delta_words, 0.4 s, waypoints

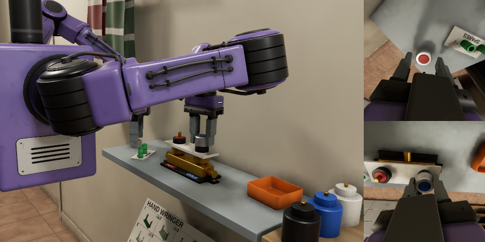R 62 241 906, 0 100 0, 80 0 -60, 38. L -150 307 1176, 0 100 0, -12 0 -99, 56. Base. Camera 347, 1 21 98, 100 -3 0

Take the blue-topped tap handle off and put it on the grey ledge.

R right 1 up 13 close 37 L right 47 up 47 near 58 cw 5
